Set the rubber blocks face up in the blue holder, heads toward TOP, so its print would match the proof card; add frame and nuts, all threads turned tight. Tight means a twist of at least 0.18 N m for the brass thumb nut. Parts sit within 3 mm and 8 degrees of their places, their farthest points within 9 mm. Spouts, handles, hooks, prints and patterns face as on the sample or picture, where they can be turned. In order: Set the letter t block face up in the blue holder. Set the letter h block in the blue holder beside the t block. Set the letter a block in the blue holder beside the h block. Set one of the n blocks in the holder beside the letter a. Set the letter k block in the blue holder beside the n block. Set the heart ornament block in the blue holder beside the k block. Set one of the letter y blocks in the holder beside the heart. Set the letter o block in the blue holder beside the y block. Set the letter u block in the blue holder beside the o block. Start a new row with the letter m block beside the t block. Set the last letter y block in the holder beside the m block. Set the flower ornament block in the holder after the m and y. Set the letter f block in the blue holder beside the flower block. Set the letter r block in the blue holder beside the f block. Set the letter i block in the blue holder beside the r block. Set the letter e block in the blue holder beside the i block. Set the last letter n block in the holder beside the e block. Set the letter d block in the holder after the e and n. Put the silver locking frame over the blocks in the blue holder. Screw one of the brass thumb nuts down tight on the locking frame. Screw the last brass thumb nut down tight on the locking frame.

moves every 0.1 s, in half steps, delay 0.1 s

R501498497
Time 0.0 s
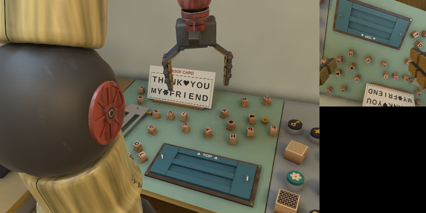C535 R518595411500600500400500510132e487477322

B503502500
B510508500
B520517500
B529524500
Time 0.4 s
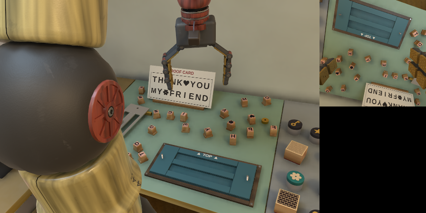C535 R518595412500600501400500510132e487478324

B535529500
B537531500
B536531500
R501494491 B532527500
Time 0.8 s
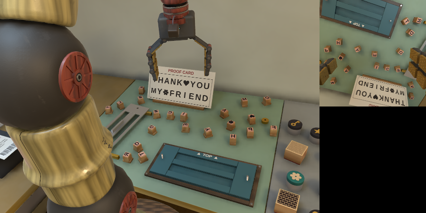C535 R507595429500600500400500509132e477478338

B525521500
B515512500
hold
hold
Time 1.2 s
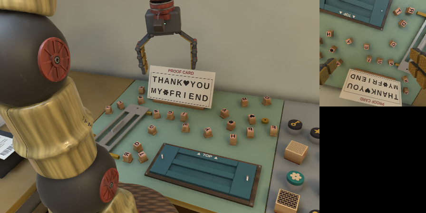C535 R499595438500600500400500509132e469477348

hold
hold
hold
hold
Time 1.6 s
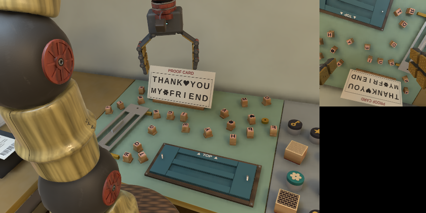C535 R500595437500600500400500510132e469477349

hold
hold
R499492492500504500460
R496488486500508500460
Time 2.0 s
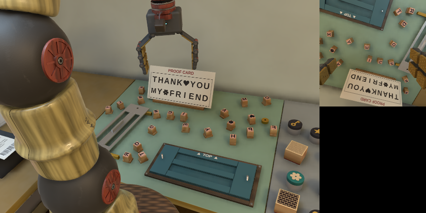C535 R500595437500600500400500510132e469477349

R491480480500510500460
R490472472500510500500
R486462462500512500500
R483456455500514500460
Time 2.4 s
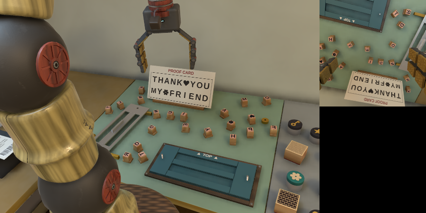C535 R499591433500600500401500516126e468476345

R481450449500514500460
R480448448498514501460
R480448448498514501460
R481450449498514501460
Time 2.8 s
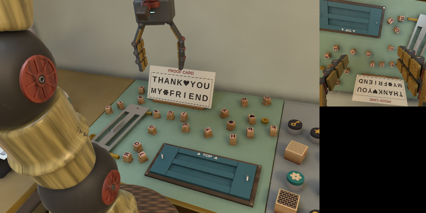C535 R495582423500600500403500526091e463474332

R482454453500514500460
R485460459500514500460
R488468466498514501464
R490474472498512501500
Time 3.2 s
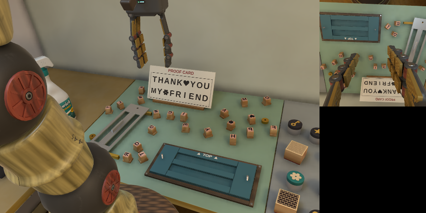C535 R491573414501600501406500535054e459474320

R494480481498510501500
R496484486500508500500
R499490492501506502500
hold
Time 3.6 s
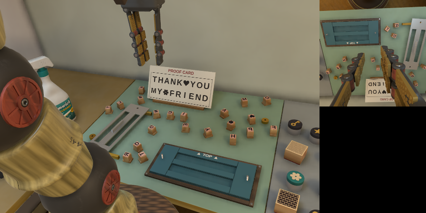C535 R490570411501600500409500542032e458474315

hold
hold
hold
hold
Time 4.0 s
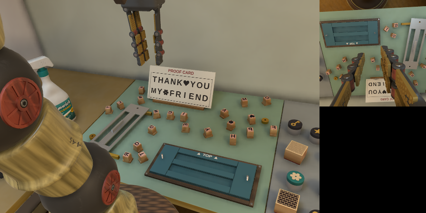C535 R490570411500600500409500542032e457474315

R502496495
R504496494
R502496495
hold
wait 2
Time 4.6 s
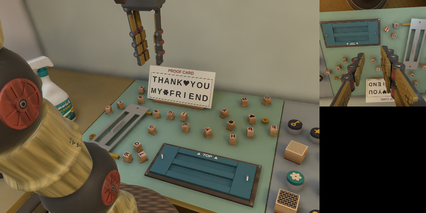C535 R490570411500600500409500542032e457474315

R501500497
R501510497e502512506
R501526497e502528506
R501542497e502542506
R501552497e502546506
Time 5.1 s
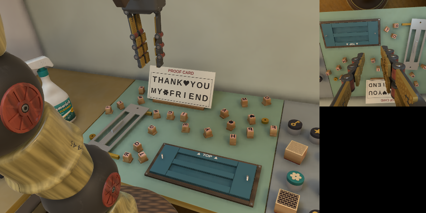C535 R490573411500600500409500542032e457476315

R501550497e502546506
R501546497e502544506
R501538497e502542504
R501538497e502542504
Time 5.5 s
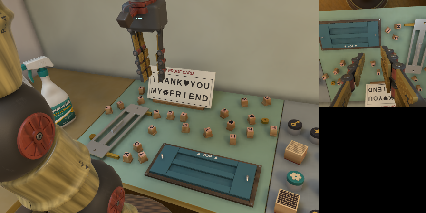C535 R490583411500600500409500542032e457485315

R501538497e502542504
R501538497e502542504
R501538497e502542504
R501538497e502542504
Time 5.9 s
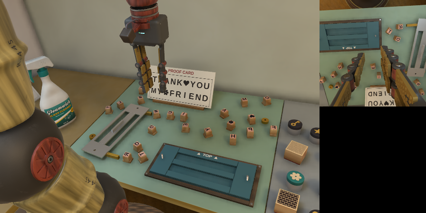C535 R490591411500600500409500542032e457494315

R501538497e502542504
R501530497e501542502
R501516497e500532500
hold
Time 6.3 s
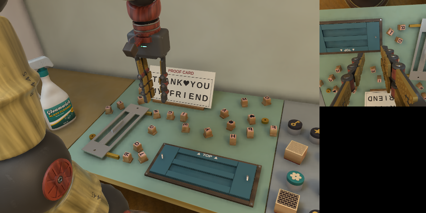C535 R490599411500600500409500542032e457502315

hold
hold
hold
hold
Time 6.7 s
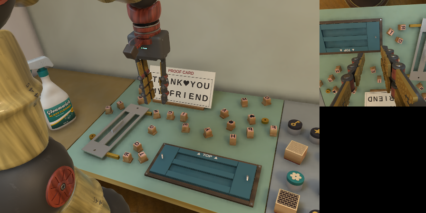C535 R490600411500600500409500542032e457504315

R495514498500486500500
R487534501500470500500
R474566505500456500500
R462588507500450500500
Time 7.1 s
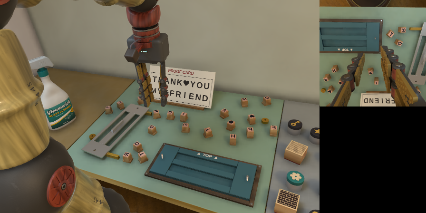C535 R489603411500600500406500534032e458504316

R454608509500446500500
R452614509500444500500
R451618508500442500500
R451616508501442502500
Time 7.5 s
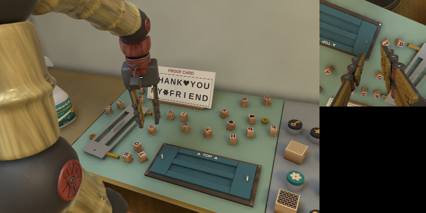C535 R480623413500600499400500498032e461505323

R457606507501446502500
R467592505501452502500
R482568503503462501500
R493546499503474501500
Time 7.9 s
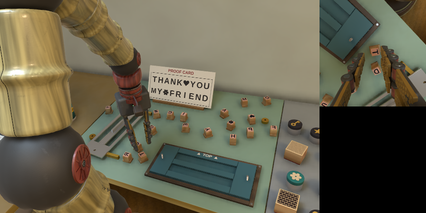C535 R472645415501600498407500462032e463507337

R501520497503486501500
hold
R502498499
hold
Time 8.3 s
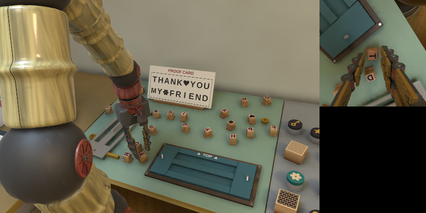C535 R471651415500600499413500451032e463509341

hold
hold
R501504497
R503512497
R503520497
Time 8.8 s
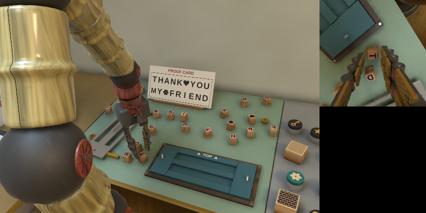C535 R471652415500600500413500451032e463509342

R502522499
R502520499
R501516497
hold
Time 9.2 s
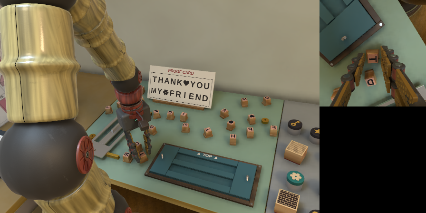C535 R471656415500600499413500451032e463510346

hold
hold
hold
R502498499500502500487
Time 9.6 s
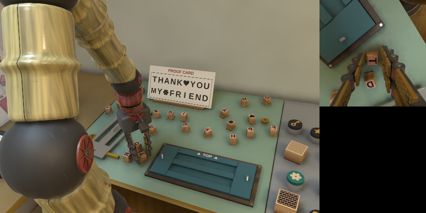C535 R471657415500600500413500451032e463510346

hold
hold
hold
hold
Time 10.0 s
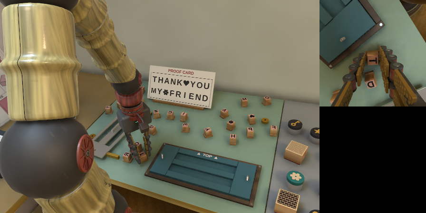C535 R471658415500600499412500452024e463510347

hold
R501494497
R501480497500502500497
R503460497500508500500
R509436496500530500500
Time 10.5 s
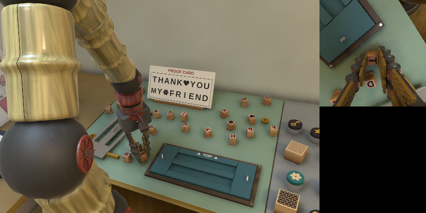C535 R471657415500600499412500452021e463510346

R523424493500554500500
R553432486500572500500
R581450477500582500500
R601468471500592500500
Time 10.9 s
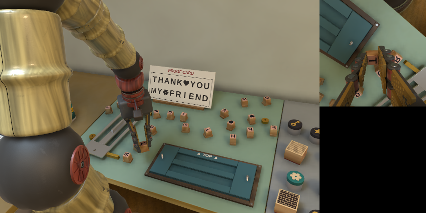C535 R475644414500600500402500482021e463507335

R606478468499598498500
R606482468499602498500
R607484470499604498500
R609486470499606498500
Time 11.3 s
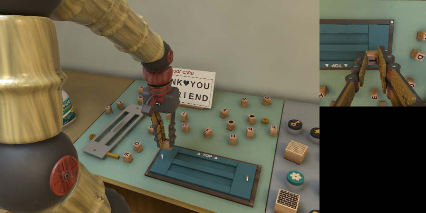C535 R495639408499600500411499545021e464506332

R609490470498606496500
R608498468498604496500
R606506468498600496500
R603522467499594498500
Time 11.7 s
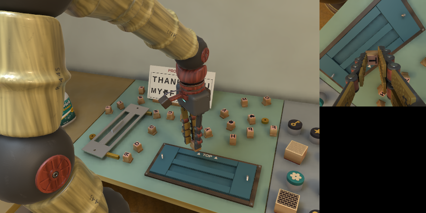C535 R516637403499600500463499593021e467507334

R597532472499588498500
R577546476499580498500
R554554484498568496500
R526552489498542496500
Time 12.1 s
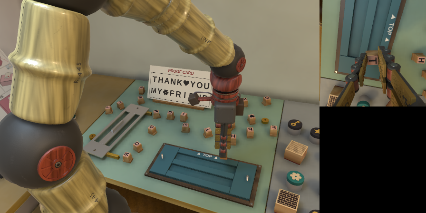C535 R535643398499600500523500597021e477509341

R508542494498518496500
R499522498
R497508497
hold
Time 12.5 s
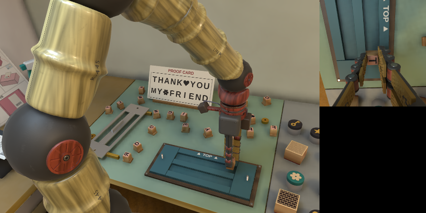C535 R539651397500600499542501591021e482511345

hold
hold
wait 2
R496498500
hold
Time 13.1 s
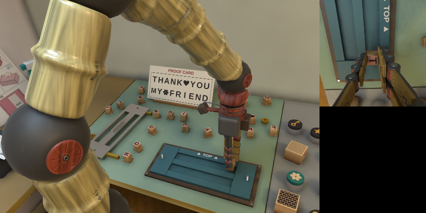C535 R539652397500600499541500591021e482511345

hold
hold
R503500497
R505502496
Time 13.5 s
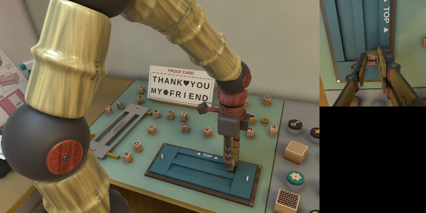C535 R538652397501600499541500591021e482511345

R505506496
R503506497
R501508497
R499508498
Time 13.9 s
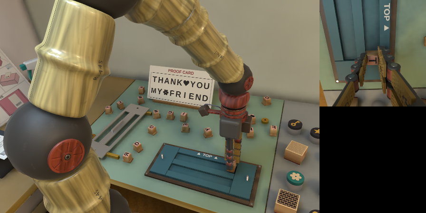C535 R540654396500600499541500591021e483512346

R499510498
R499508498
hold
hold
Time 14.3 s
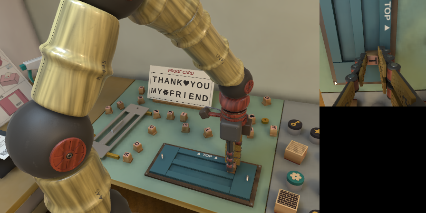C535 R540656396500600499541500591021e485513347

R499500498500500500511
hold
hold
hold
hold
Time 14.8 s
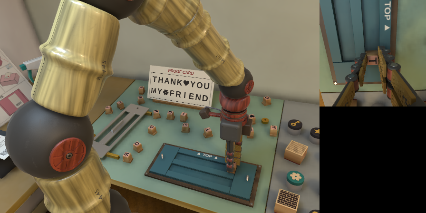C535 R540656396500600499541500591023e485513347

hold
R497492497
R497478497
R500460504
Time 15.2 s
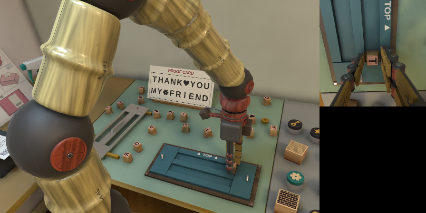C535 R540656396500600499541500591032e485513347

R508446534500494500500
R517444567500490500500
R527462601500486500500
R532484617500484500500
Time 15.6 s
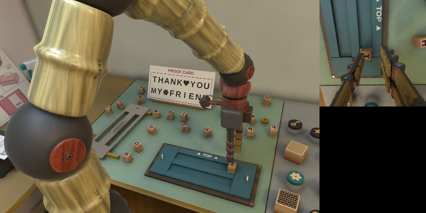C535 R541647402500600499538500592032e483511347

R528506614501482502500
R523516597503484501500
R514524559502488499500
R505526526502490499500
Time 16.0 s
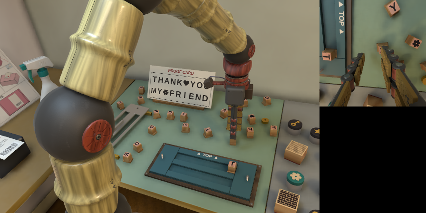C535 R547647425500600499528501596032e492517361

R500518504
hold
hold
hold
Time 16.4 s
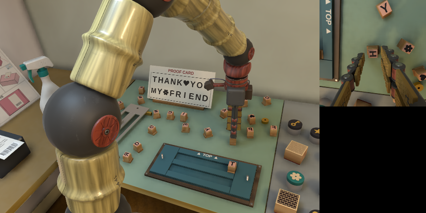C535 R548651428500600499524501597032e494519365

R499506498
R500512500
R499520498
R500520500
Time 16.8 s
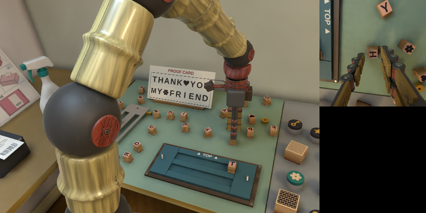C535 R548653428500600499524501597032e495520365

R497520497
R497514499502500499500
hold
R499500498
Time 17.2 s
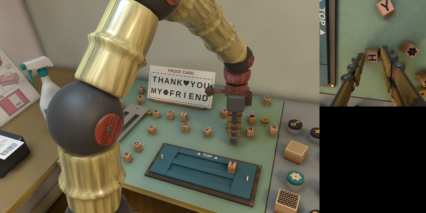C535 R549657429500600499524501597032e496521367

hold
hold
hold
R497496497500500500486
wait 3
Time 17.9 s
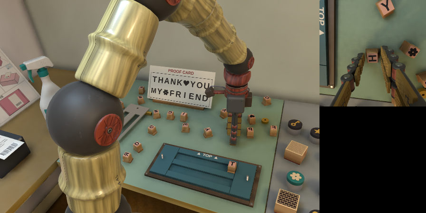C535 R549657428500600500524500597032e496521367

hold
hold
hold
hold
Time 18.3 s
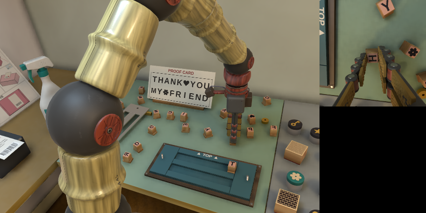C535 R549657428500600500524500597021e496521367

R497488499500498500500
R497470499500496500500
R499456498500482500500
R499452498502458499500
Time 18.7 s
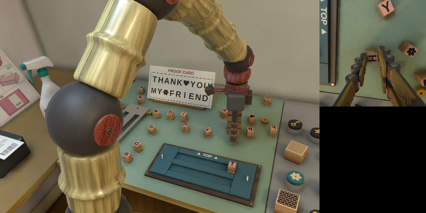C535 R548654429500600500522500598021e496520366

R496456495500434500500
R493456488500420500500
R486460478500412500500
R481468465500404500500
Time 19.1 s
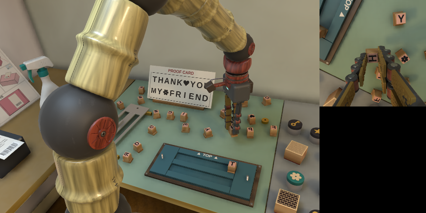C535 R548646427500600500476500597021e492517362

R477480455500398500500
R475488452498394501500
R474494453498390501500
R474496453498388501500
